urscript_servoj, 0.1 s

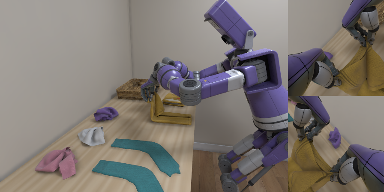R joints 85 22 -41 96 39 -90 25, 600 -68 951, -2 -1 -100, 94 34 -2, 0, tips 15 37 125, 23 50 126, 3 52 126, -13 47 121. L joints 103 33 -69 96 55 -75 39, 600 67 950, -2 1 -100, -94 34 3, 0, tips 15 -38 125, 21 -51 126, 5 -50 126, -13 -48 121. Torso joints 396. Base. Camera 308 1155 1333, 27 -91 -30, -96 -28 -3
servoj([1.4782, 0.3849, -0.7170, 1.6719, 0.6885, -1.5768, 0.4286]) # right
rq_move(255) # right
set_thumb([0.015, 0.037, 0.125]) # right
set_index([0.023, 0.050, 0.126]) # right
set_middle([0.003, 0.052, 0.126]) # right
set_ring([-0.013, 0.047, 0.121]) # right
servoj([1.7953, 0.5780, -1.2074, 1.6698, 0.9639, -1.3104, 0.6834]) # left
rq_move(255) # left
set_thumb([0.015, -0.038, 0.125]) # left
set_index([0.021, -0.051, 0.126]) # left
set_middle([0.005, -0.050, 0.126]) # left
set_ring([-0.013, -0.048, 0.121]) # left
set_torso([0.396])
set_base([0.000, 0.000, 0.0000])

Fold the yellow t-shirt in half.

servoj([1.4472, 0.4302, -0.7187, 1.8154, 0.7114, -1.6440, 0.5016]) # right
set_thumb([0.017, 0.060, 0.117]) # right
set_index([0.020, 0.037, 0.121]) # right
set_middle([0.004, 0.045, 0.123]) # right
servoj([1.7823, 0.6291, -1.1992, 1.8159, 0.9614, -1.3694, 0.7621]) # left
set_thumb([0.016, -0.059, 0.118]) # left
set_index([0.020, -0.038, 0.121]) # left
set_middle([0.004, -0.045, 0.123]) # left
set_ring([-0.013, -0.047, 0.121]) # left
